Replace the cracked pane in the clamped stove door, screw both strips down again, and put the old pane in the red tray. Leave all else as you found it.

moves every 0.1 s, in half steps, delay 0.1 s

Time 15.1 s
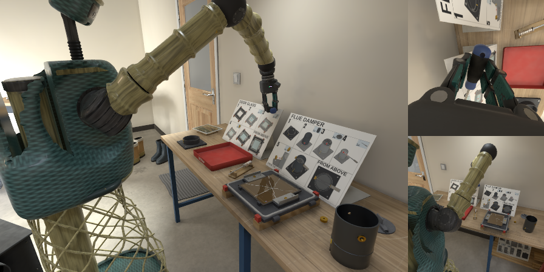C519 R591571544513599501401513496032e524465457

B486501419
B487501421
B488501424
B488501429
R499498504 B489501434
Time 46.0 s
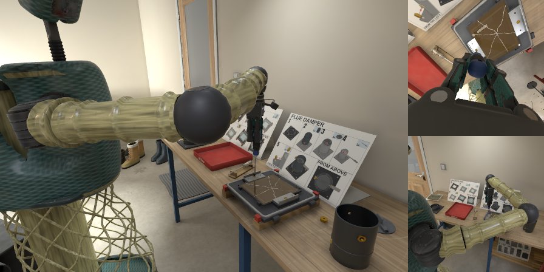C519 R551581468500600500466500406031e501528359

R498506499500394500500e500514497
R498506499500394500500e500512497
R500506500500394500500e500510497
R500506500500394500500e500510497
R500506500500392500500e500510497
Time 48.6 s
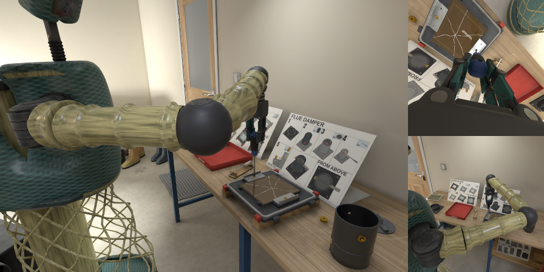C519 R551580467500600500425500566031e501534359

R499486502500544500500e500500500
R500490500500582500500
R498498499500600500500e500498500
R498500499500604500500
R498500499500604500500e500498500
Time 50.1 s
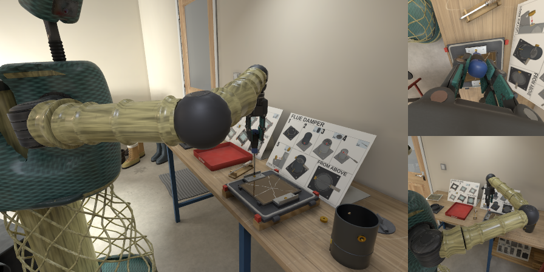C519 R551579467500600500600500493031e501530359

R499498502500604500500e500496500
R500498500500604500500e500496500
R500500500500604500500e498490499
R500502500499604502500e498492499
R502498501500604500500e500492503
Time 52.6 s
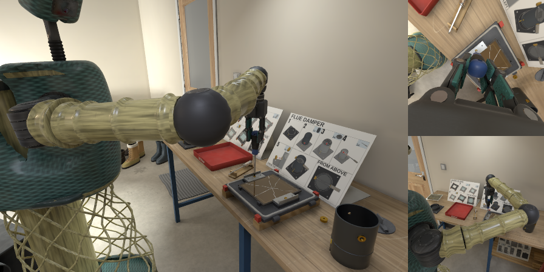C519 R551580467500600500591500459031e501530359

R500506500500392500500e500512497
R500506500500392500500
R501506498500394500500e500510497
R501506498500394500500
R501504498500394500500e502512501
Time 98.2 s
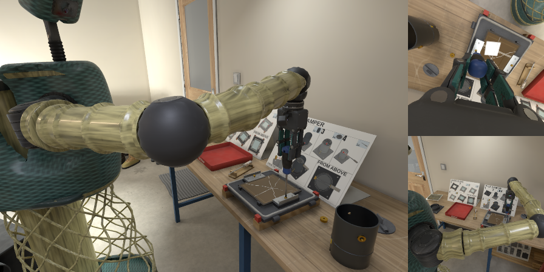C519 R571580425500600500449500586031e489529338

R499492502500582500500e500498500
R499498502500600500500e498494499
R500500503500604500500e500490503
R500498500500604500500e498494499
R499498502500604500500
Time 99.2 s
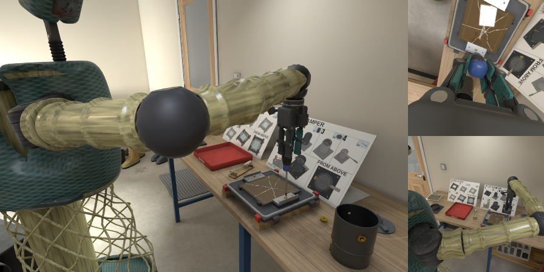C519 R571579425500600500591500541031e489525338

R499498502500606500500e498494499
R499498502500604500500
R500500500500604500500e498494499
R500498500500604500500
R499498502499604502500e499492502
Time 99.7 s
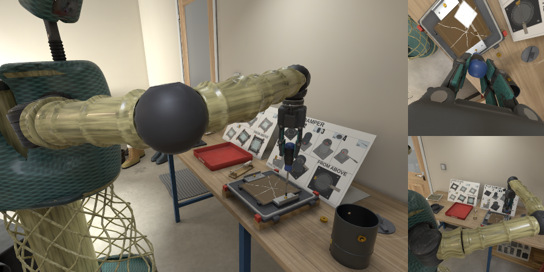C519 R571579425500600500585500447031e489523338

R499498502500604500500
R499500502500604500500e498496499
R500498500500604500500
R500500500500604500500e500492503
R499498502500604500500e500492503
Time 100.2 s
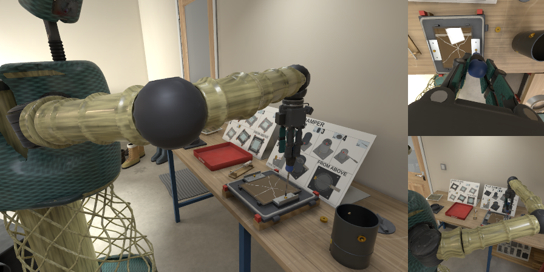C519 R571579425500600500503500400031e488521339

R499498502500606500500e500492503
R500496500500606500500e500490503
R499500502500598500500
R499504502500560500500e500498500
R499510502500520500500
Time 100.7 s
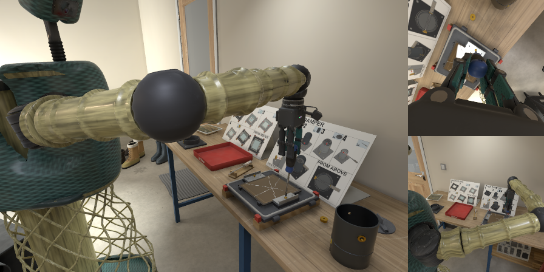C519 R571579425500600500420500441031e488518339

R500512500
R500510500500494500500
R499506502500458500500
R499506502500418500500e501512498
R500506500500398500500
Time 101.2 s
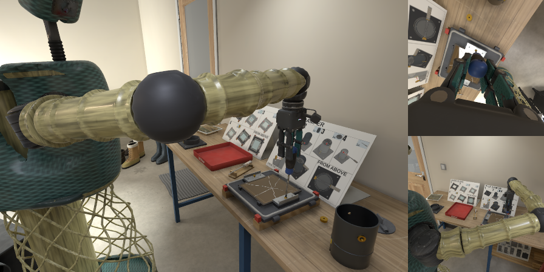C519 R571580425501600500422500438031e488519339

R500506500502394501500e503516500
R500506500500394500500
R499506502500394500500e501514498
R500506500500394500500e503514500
R500506500500392500500e501512498
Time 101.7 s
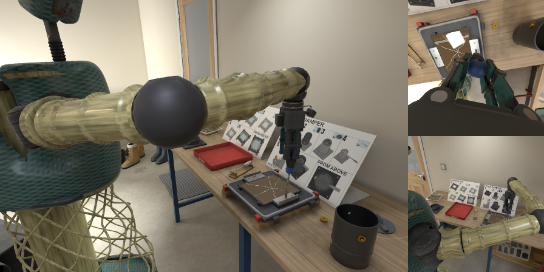C519 R571580425501600500506500400031e488522338

R500506500500392500500e501514498
R500506500500394500500
R500506500500394500500e500510497
R500506500500394500500e501514498
R500506500500394500500
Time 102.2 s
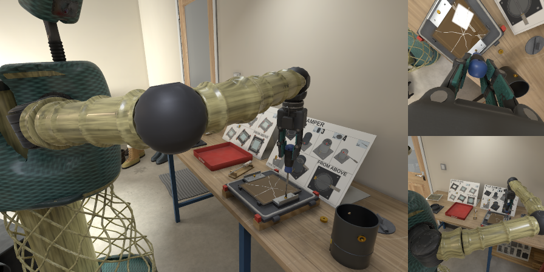C519 R571580425500600500587500450031e489524338

R500506500500394500500e500510497
R499506502500394500500
R499506502500394500500e503510503
R500506500500394500500e503512503
R500506500500394500500e500514497
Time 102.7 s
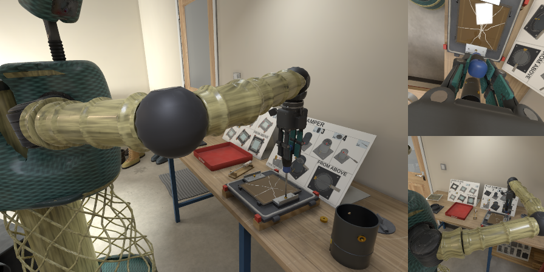C519 R571580425500600500590500544031e489526338

R500506500500394500500
R500506500500394500500e502506501
R500506500500394500500e500514497
R500506500500394500500
R500506500500394500500e500510497
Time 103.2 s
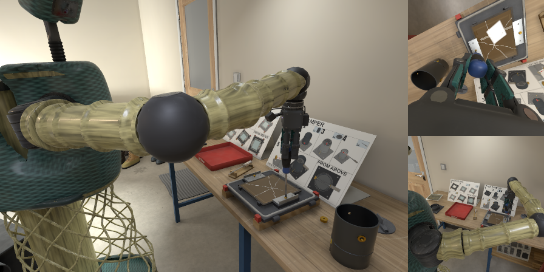C519 R570580425500600500513500599031e489528338

R499506502500400500500
R500506500500436500500
hold
hold
hold
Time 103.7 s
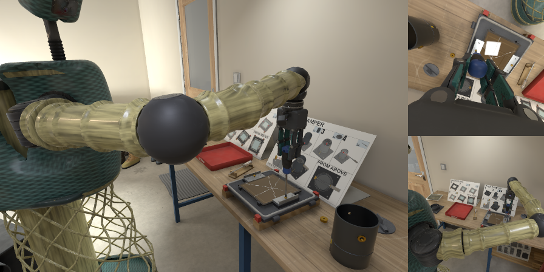C519 R570580425500600500449500586031e489528338

R500496503
R500488503500506500500e502500504
R500486500500542500500e498500499
R498492499500582500500e498494499
R499496502500600500500e498492499
R500500503500604500500
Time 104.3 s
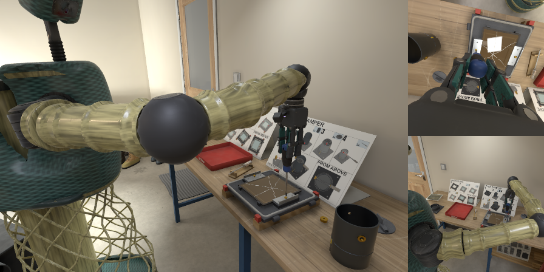C519 R571578425500600500478500598031e489527338

R502500501500604500500e498496499
R500498500500604500500
R498498499500604500500e498494499
R499496502500604500500e498496499
R499500502499604502500
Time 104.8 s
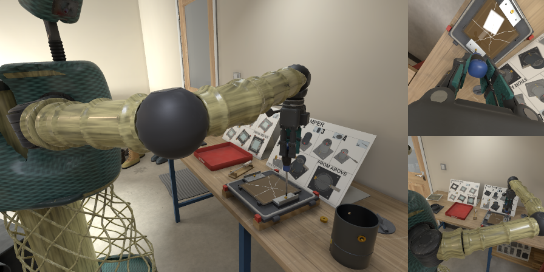C519 R571578425500600500568500573031e489525338

R500500500499604502500e500492503
R499498502500604500500e498496499
R499500502500604500500e498496499
R500498500500604500500e498494499
R500500500500606500500
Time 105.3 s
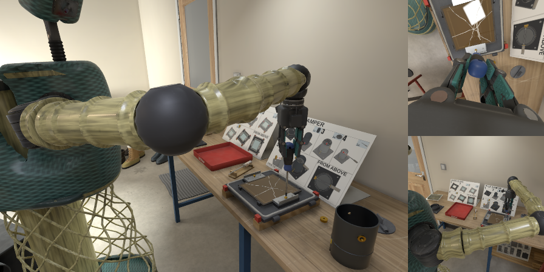C519 R571579425500600500599500484031e489524338

R499498502500606500500e500490503
R499496502500604500500
R499498502500604500500e498496499
R499498502500604500500
R500500500499604502500e499492502
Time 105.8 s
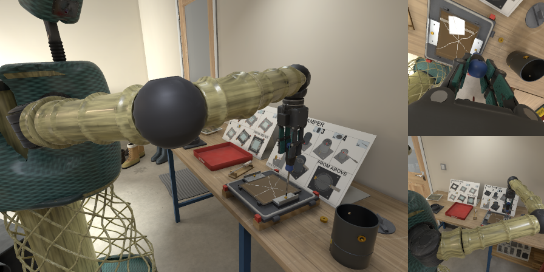C519 R571578425500600500541500409031e488521338

R500498500500604500500
R499498502500604500500e497494497
R499498502500604500500
R499500502500604500500e500492503
R499500502500598500500
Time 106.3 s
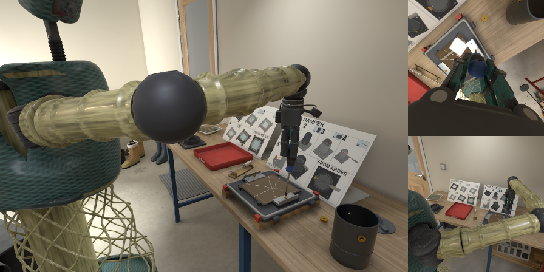C519 R571579425500600500447500415031e488519339

R499506502500562500500e500500500
R500508500
R500510500
R500508500500494500500
R499506502500458500500
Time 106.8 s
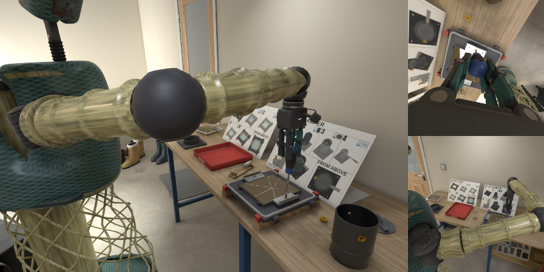C519 R571580425500600500415500448031e488518339

R499506502500418500500e501512498
R500506500499398502500
R500506500499394502500e503516500
R500504500500394500500
R498504499500392500500e503512500
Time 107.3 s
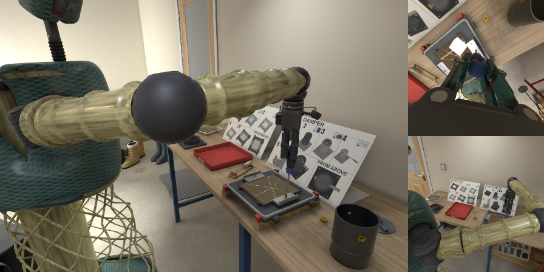C519 R571580425500600500468500405031e488520339

R500504500500392500500e503514500
R500504500499394502500
R500504500499394502500e503510503
R499504502500394500500
R500504500500394500500e501514498
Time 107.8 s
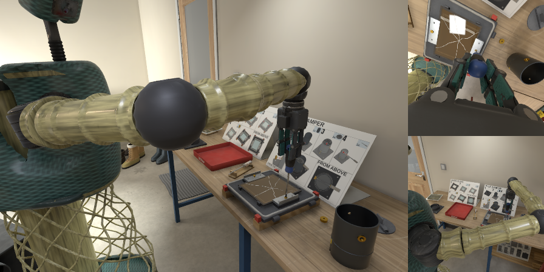C519 R571580425500600500561500421031e488522338

R500504500500394500500
R500504500500394500500e500512497
R499504502500394500500
R500504500500394500500e500514497
R500504500500394500500
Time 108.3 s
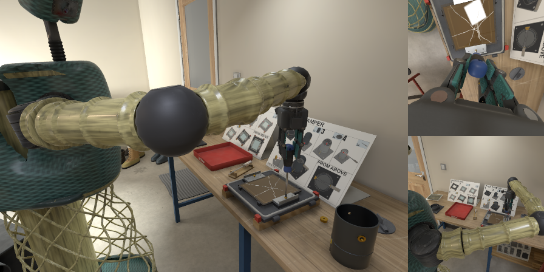C519 R571580425500600500600500507031e489524338

R500504500500394500500e500512497
R499504502500394500500
R499504502500394500500e502506501
R500504500500394500500e498512496
R500504500500394500500
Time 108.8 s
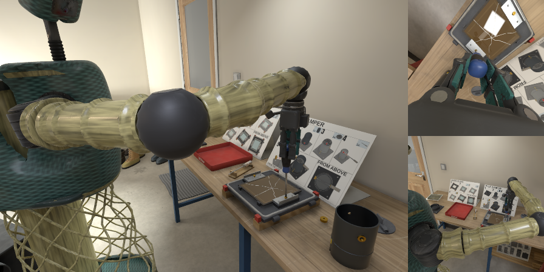C519 R571580425500600500550500587031e489526338

R500504500500394500500e498510496
R499504502500394500500
R500504500500402500500e498510496
R500504500500438500500
R500504500500476500500
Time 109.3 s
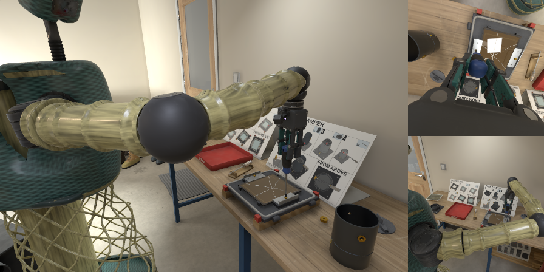C519 R571580425500600500457500590031e489528338

hold
hold
R500494500
R500486500500508500500
R499486502500544500500e500492503
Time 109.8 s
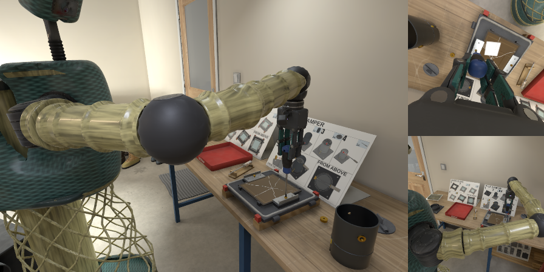C519 R571579425500600500449500586031e489528338

R499494502500582500500e498498499
R499498502500600500500
R500498500500604500500e498494499
R499500502500604500500
R500498500500604500500e498494499
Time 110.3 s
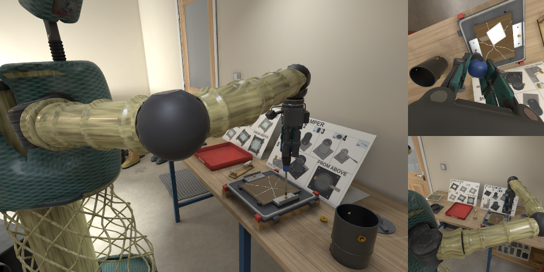C519 R570578425500600500526500596031e489526338

R502496501500604500500
R499500502499604502500e502494504
R499498502499604502500
R499500502500604500500e498496499
R500498500500604500500
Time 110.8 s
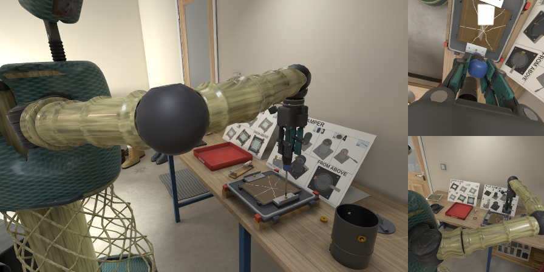C519 R571578425500600500595500532031e489524339

R498500499500604500500e500498500
R500498500500604500500
R499498502500604500500e500490503
R499496502500606500500e502492504
R499500502499606502500e498498499
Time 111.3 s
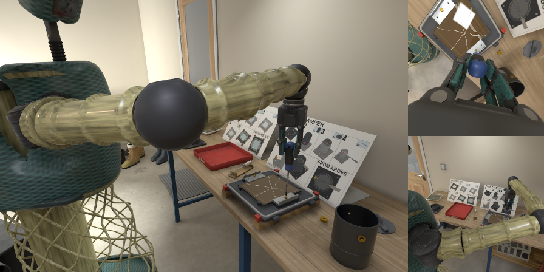C519 R571578425500600500579500439031e488522338

R500500500500604500500
R500500500500604500500e500490503
R499498502500604500500
R499496502500604500500e500490503
R499496502500604500500e498496499
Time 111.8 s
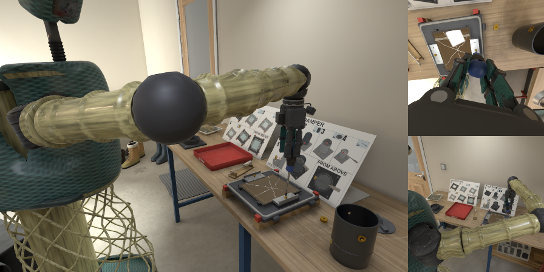C519 R571578425500600500493500400031e488519339

R499500502500604500500
R500500500500604500500e499488502
R499498502500598500500
R499504502500562500500e498498499
R499508502
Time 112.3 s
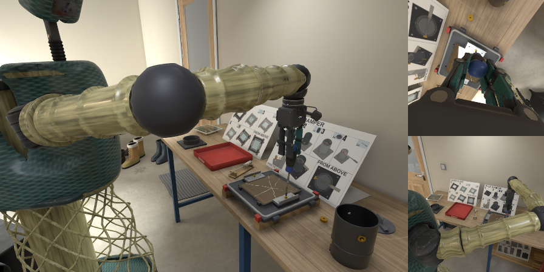C519 R571578425500600500416500445031e488517339

R500512500
R500508500500494500500
R499506502500458500500
R499506502500416500500e503514500
R500506500499398502500
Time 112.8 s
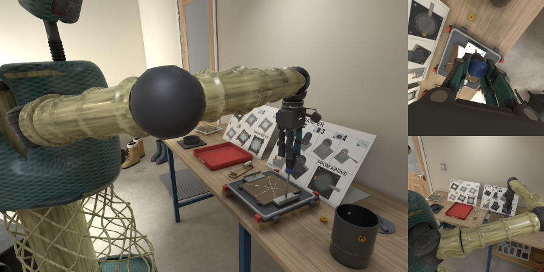C519 R570580425501600500427501431031e488517339

R500506500499394502500e501514498
R500506500500394500500
R500506500500394500500e503514500
R500506500500394500500e503514500
R500504500500394500500e501512498
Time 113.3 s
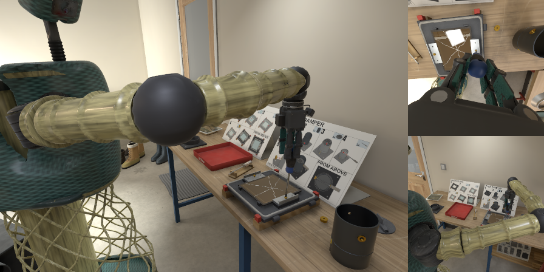C519 R571580425500600500516500401031e488520339

R500504500500394500500e501514498
R500504500500394500500
R499504502500394500500e501512498
R499504502500394500500
R500504500500392500500e500512497
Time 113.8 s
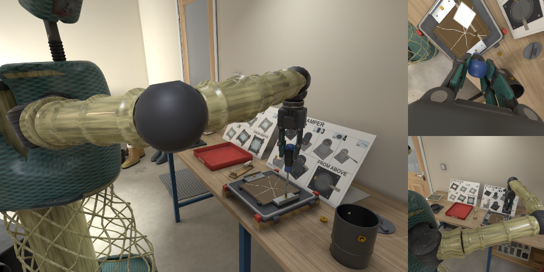C519 R571580425500600500591500459031e489523338

R500504500500394500500
R500504500500394500500e500514497
R500504500500394500500
R500504500500394500500e500512497
R499504502500394500500
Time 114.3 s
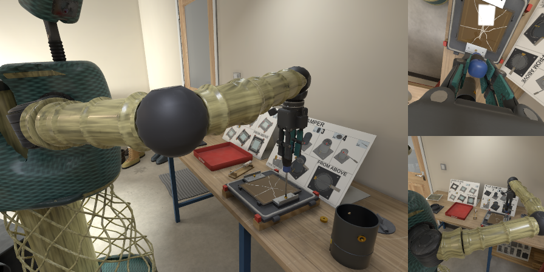C519 R571580425500600500585500553031e489525338

R499504502500394500500e498512496
R499504502500394500500
R500504500500394500500e498512496
R500504500500394500500
R500504500500394500500e498510496
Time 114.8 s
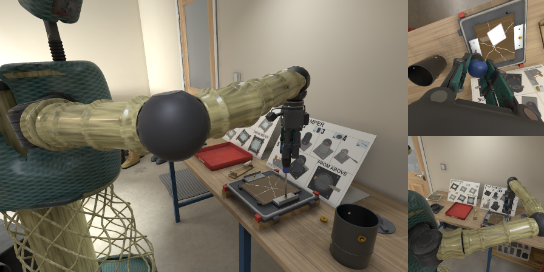C519 R571580425500600500503500600031e489527338

R500504500500402500500
R500504500500438500500
R500504500500476500500
hold
hold
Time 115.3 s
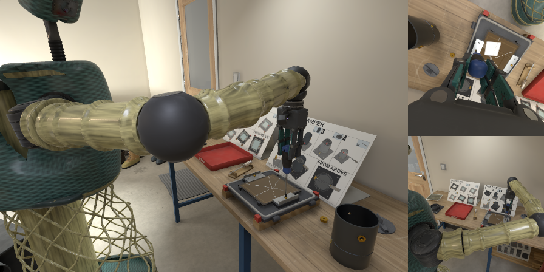C519 R571580425500600500448500586031e489527338

R500494500
R500486500500508500500e498498499
R499486502500544500500e498500499
R499494502500582500500e500498500
R499498502500600500500
R500498500500604500500e498494499
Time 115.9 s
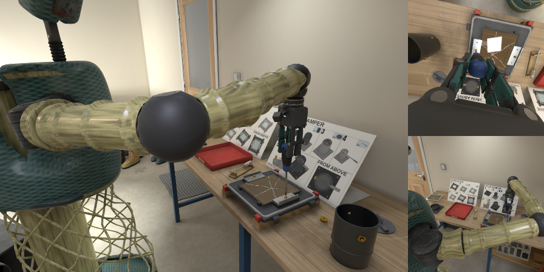C519 R571578425500600500478500598031e489527338

R500498500500604500500
R500500500500604500500e498496499
R499498502500604500500
R499500502499604502500e502494504
R499498502499604502500
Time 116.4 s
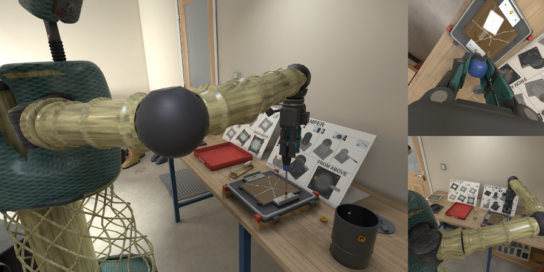C519 R571578425500600500569500573031e489524338

R500500500500604500500e498494499
R500498500500604500500e498496499
R500498500500604500500e498496499
R500498500500604500500
R499498502500604500500e500488503
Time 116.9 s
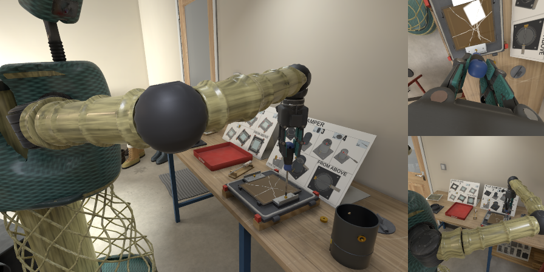C519 R571578425500600500599500484031e489523338

R499498502499606502500e500494503
R499500502499606502500e500494503
R500498500500604500500e498494499
R497498500500604500500
R497498500500604500500e499488502
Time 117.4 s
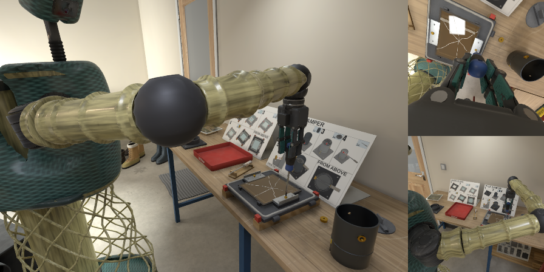C519 R571578425500600500541500409031e488520339

R499498502500604500500e500492503
R500500503500604500500e500492503
R500498500500604500500e500490503
R497498500500604500500
R499498502500598500500e499490502
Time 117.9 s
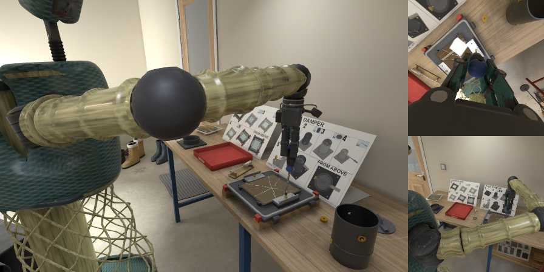C519 R571578425500600500447500415031e488518339

R500504503500562500500
R500512500
R500512500
R499510502500494500500
R499506502500458500500e501510498
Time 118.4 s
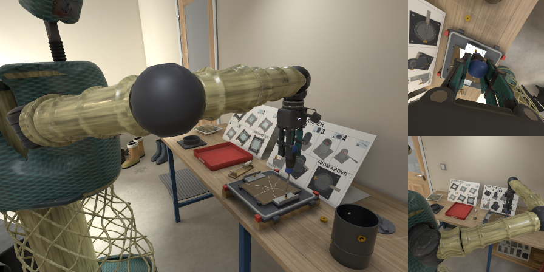C519 R571580425500600500415500448031e488517339

R499506502500416500500
R500506500499398502500e501514498
R500506500500394500500
R500506500500394500500e503514500
R500506500499394502500e503516500
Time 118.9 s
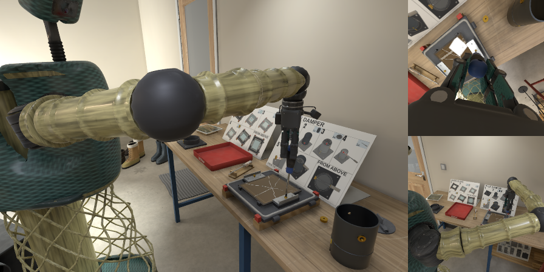C519 R571580425501600500468500405031e488518339

R500506500499394502500
R500506500500394500500e503512500
R500506500500392500500e503514500
R500506500500392500500e501512498
R500506500500394500500e501514498
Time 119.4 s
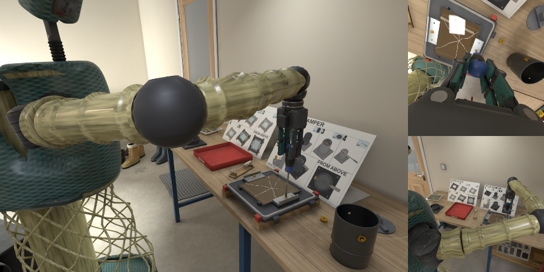C519 R571580425500600500561500421031e488521338

R500506500500394500500
R500506500500394500500e501512498
R500506500500394500500
R500506500500394500500e500512497
R500506500500394500500e501516498
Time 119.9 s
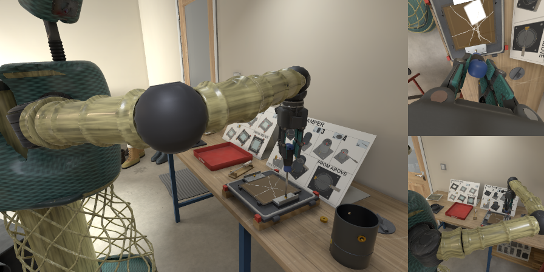C519 R571580425500600500600500507031e489523338

R500506500500394500500
R500506500500394500500e500512497
R499506502500394500500
R499506502500394500500e500512497
R500506500500394500500
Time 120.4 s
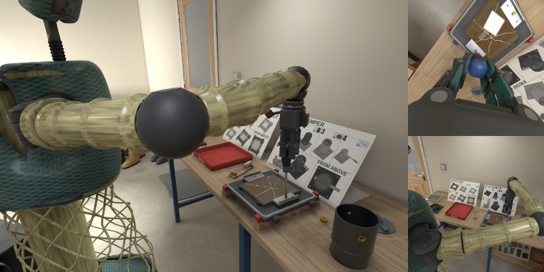C519 R571580425500600500550500586031e489525338

R500506500500392500500e498512496
R500506500500392500500
R500504500500402500500e498512496
R500504500500438500500
R500504500500476500500
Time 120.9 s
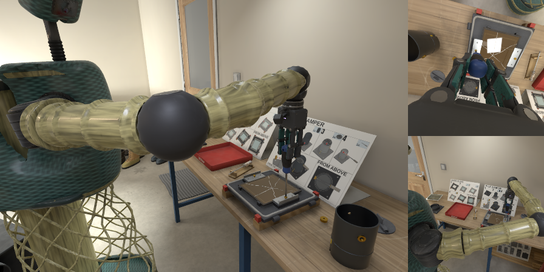C519 R571580425500600500458500591031e489527338

hold
hold
R500486500
R495468496500504500500
R480458487499520494500
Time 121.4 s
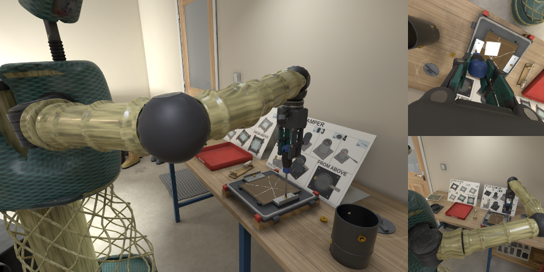C519 R571579425500600500449500586031e489527338

R460460473496538489500e469478459
R451460453494552485500e457482445
R453460434494564485500e449482439
R468464418495570483500e446482439
R484474408495570483500e450486447
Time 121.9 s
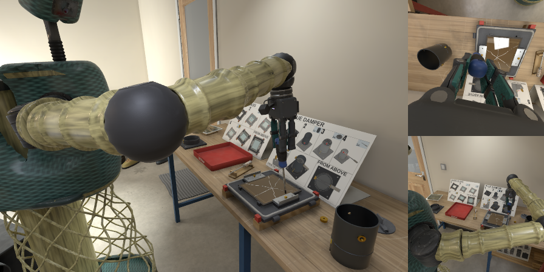C519 R561568415510599495485507599031e480521327

R503488400494566485500e457494455
R517502399494560485500e465502464
R529516400494554485500e469512468
R535526402494548488500e478512477
R539536406494544488500e482516481
